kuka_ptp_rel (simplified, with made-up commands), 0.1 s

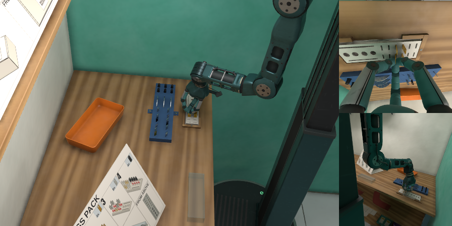R joints 18 -5 89 -29 -79 -77, 356 -113 37, 24 13 -96, 37 90 22, 0, tips 0 -8 152, 7 4 152, -5 3 152. Torso joints 845. Base. Camera 266 1198 1292, 9 -71 -70, -98 -19 6

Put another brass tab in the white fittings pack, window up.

SET_index({index_x 0.2, index_y 1.1, index_z 0.1})
SET_middle({middle_x -0.2, middle_y 1.1, middle_z 0.1})
